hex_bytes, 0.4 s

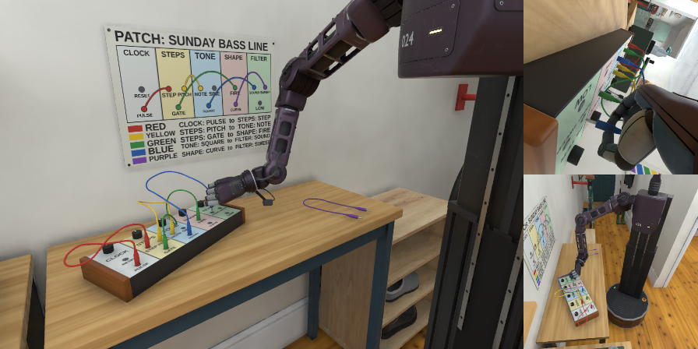R -157 299 760, -83 38 41, -45 -3 -89, 1, tips 14 28 90, 16 45 92, 5 38 53, -9 36 47, -18 35 43. Base. Camera 378, 0 28 96, 100 2 0

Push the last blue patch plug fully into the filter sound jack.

8547F9822800800800FFF800800800800800800800800800800800800800800800800800800
